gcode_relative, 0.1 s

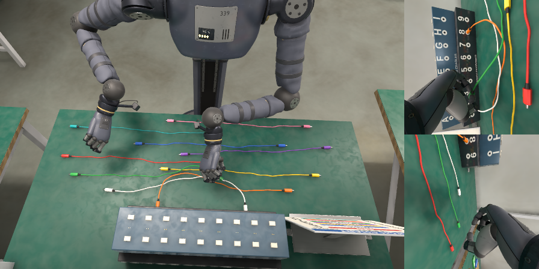R 367 -431 909, 16 -67 -72, 97 24 0, 10, tips 18 29 107, 18 65 108, 6 44 74, -10 40 66, -22 39 59. L 477 36 878, 41 55 -73, -78 63 4, 1, tips 18 -36 106, 18 -59 109, 7 -45 63, -10 -43 56, -22 -42 51. Base. Camera 791 -37 1760, -49 1 -87, -2 100 2

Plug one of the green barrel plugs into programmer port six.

T1 G91 G1 X0.0 Y0.0 Z0.0 A0.0 B0.0 C0.0 S10.4
T2 G91 G1 X2.6 Y-7.2 Z2.1 A-0.3 B0.0 C-4.1 S0.0
